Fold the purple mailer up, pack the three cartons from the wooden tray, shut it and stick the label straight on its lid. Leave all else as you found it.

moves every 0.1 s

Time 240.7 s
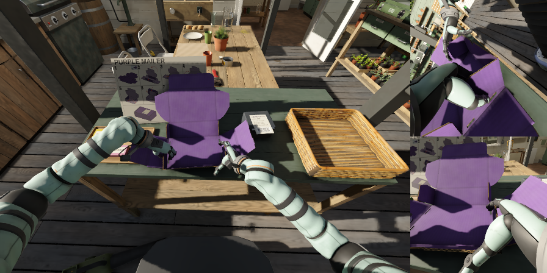C551 R509631328427567514521502598081t506470589i513607591m504608592e588619248 L461634331500599510400500500012t512473604i517449605m506449605e394594271 E500545

Rt502500501i503503499m499503499 Lt500506500
Rt506499500i503502499
Rt507499500i503501500
hold
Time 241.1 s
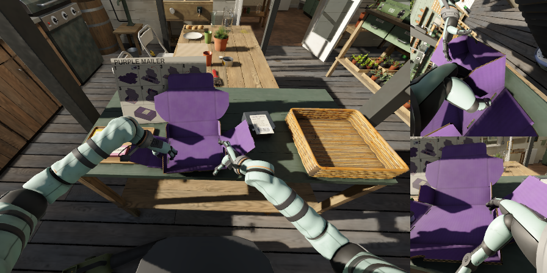C551 R509631328426566515520501598081t511469589i517610590m504611591e588619247 L461634330500599510400500500024t512479604i518443605m504443605e394594271 E500545

Rt503499500 L500498500
Ri501500500 L500497500
L500496499
L501494499
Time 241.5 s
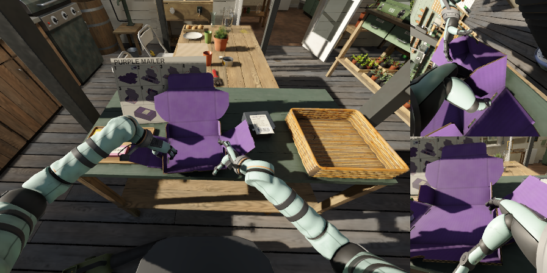C551 R509631328426566515520501598081t513468589i518610590m503611591e588619247 L461633330500599510400500500024t512479604i518443605m504443605e394594271 E500545

L501484499e499497502
L500473499
L500468499
L497468500501499499500
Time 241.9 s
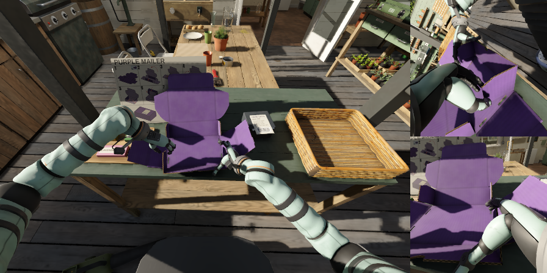C551 R509631328426566515520501598081t513468589i518610590m503611591e588619247 L461622330500599511400500500024t512479604i518443605m504443605e392590273 E500545

L479473503505497496500
L460479507510494493500
L452482509512493491500
L450483509513493491500e482502467
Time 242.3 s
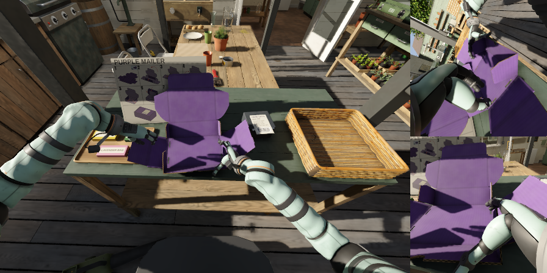C551 R509631328426566515520501598081t513468589i518610590m503611591e588619247 L444613334509596525401512492024t512479604i518443605m504443605e383586264 E500545

L450483509513493492500e487504469
L452485510512494492500e491505473
L461500508509495494500e498511479
L471517505507496496500e504517484
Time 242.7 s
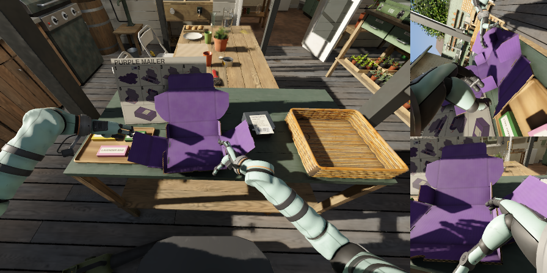C551 R509631328426566515520501598081t513468589i518610590m503611591e588619247 L425611339517590541404524487024t512479604i518443605m504443605e379589252 E500545

L483531502
L493536500501499500500
L498523499
L501507499
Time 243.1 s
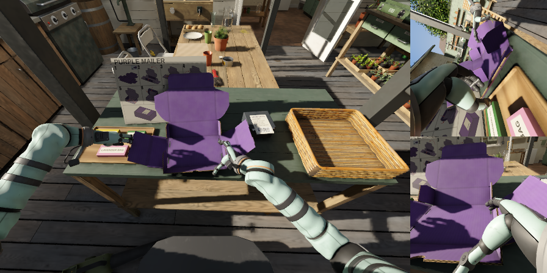C551 R509631328427566515520501598081t513468589i518610590m503611591e588619247 L422622339517588543404525486024t512479604i518443605m504443605e383596248 E500545

hold
L501498499
hold
hold
R501480499t500505505i500494505m500493505 Lt500503500i500497500m500497500
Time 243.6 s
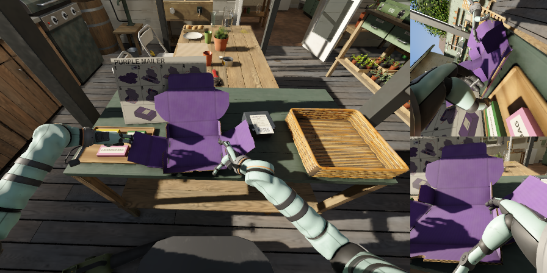C551 R509630328427566514520501598081t513469589i518610590m503611591e588619247 L422623339517589543404525486024t512479604i518443605m504443605e383596248 E500545

R500463500t500511508i500488509m500488509
R498464503501497498500t500511508i500488509m500487509 Li500497500
R495473506502493496500t500509505i500487508m500487508
R495483507503490493500t500505504i500489507m500489507
